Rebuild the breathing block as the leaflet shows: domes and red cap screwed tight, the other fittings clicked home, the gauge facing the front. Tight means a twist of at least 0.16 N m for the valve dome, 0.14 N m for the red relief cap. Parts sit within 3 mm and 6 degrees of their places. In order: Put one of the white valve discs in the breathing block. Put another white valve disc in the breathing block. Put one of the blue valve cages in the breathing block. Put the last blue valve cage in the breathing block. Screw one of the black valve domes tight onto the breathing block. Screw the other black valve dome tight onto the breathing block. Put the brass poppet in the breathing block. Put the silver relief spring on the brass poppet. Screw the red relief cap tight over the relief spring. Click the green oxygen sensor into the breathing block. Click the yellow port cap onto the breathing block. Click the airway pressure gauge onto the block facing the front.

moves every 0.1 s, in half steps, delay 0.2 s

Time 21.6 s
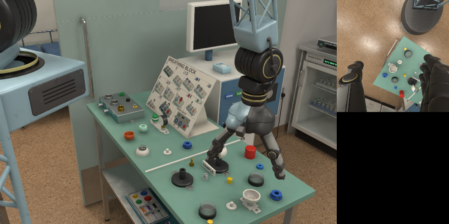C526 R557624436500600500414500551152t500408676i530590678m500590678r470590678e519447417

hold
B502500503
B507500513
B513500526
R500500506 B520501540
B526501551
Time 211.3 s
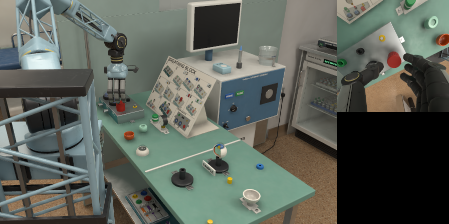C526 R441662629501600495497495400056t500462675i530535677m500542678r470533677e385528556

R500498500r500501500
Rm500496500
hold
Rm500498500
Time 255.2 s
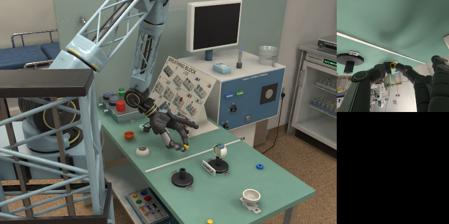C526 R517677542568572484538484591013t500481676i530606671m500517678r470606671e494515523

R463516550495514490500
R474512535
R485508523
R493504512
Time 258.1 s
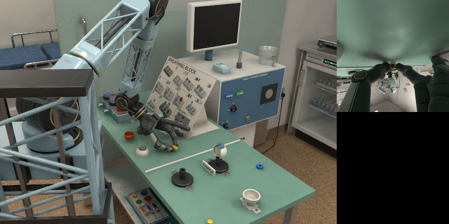C526 R508688556571563469551484584013t500481676i530606671m500517678r470606671e487536547

Rt500499500
Rt500499500m500501500
Rt500496500m500503500
Rt500493500i500506496m500507500r500506496
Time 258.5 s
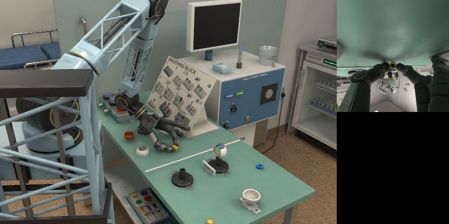C526 R508687556571563469551484584016t500480676i530606671m500518679r470606671e487535547

Ri500512492r500512491
Ri500514490r500514490
Rt500497499i500512491r500513490
Rt500497499i500508493r500509493
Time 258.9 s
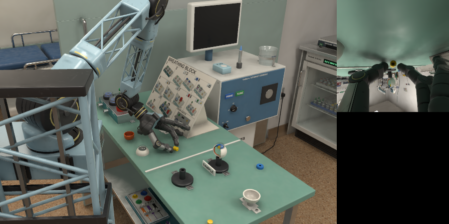C526 R508687556571563469551484584025t500475676i530611668m500524679r470610668e487535547

hold
Rt500499500i500502498
Ri500504496
Rr500501499
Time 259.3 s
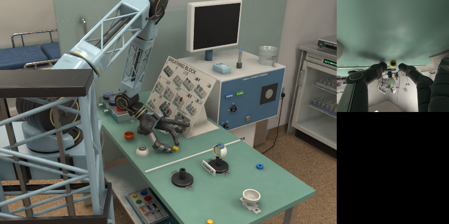C526 R508687556571563469551484584030t500472675i530622660m500525679r470623658e487535547

R500498498
hold
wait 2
R498494500
R494486500
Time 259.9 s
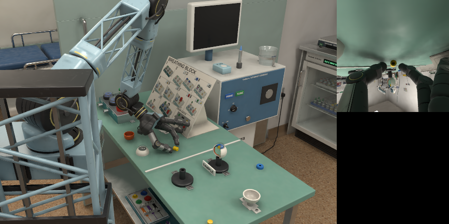C526 R508687556571563469551484584031t500472676i530621660m500525679r470624657e487535547

R490478501
R488472503
R488464507
R488460507e491468483
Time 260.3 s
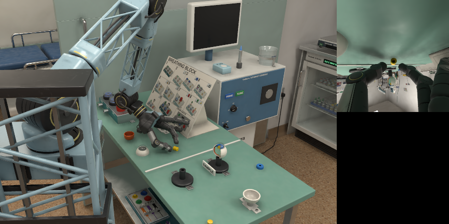C526 R507685556571563469551484584031t500472676i530621660m500525679r470624657e486533546

R488462505e493472484
R492470504
R494480504
R496488504
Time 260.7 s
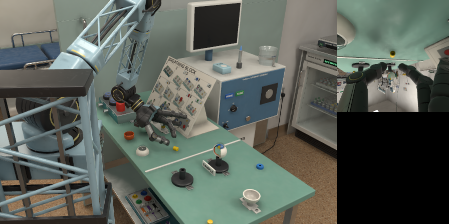C526 R504677557571563469551484585031t500472676i530621660m500525679r470624657e483527543

R498494502
hold
hold
hold
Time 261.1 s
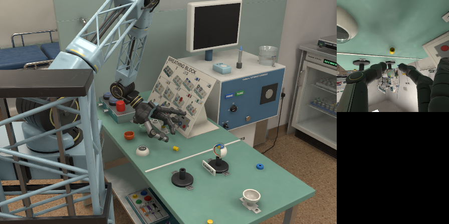C526 R503674558571563469551484584031t500472676i530621660m500525679r470624657e482525542

hold
R506504496500500502500
R512508493502500504500
R515510491509498517500
R512506493518498529500
R512500493524498539500e535436408
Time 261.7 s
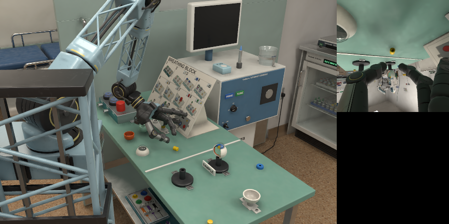C526 R505676557570565469551485584031t500472676i530621660m500525679r470624657e483525541

R512500493526498544500
R510500495526498544500
R510500495526498544500
R512500495524498541500
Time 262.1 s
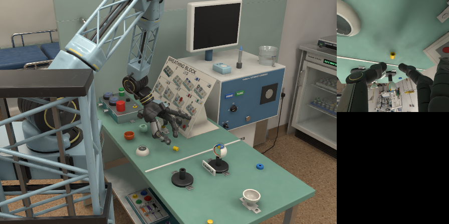C526 R506677556551584481554486583031t500472676i530621660m500525679r470624657e490515526

R510500497524498539500
R508502496522498539500
R508502494520498535500
R510502497518498531500
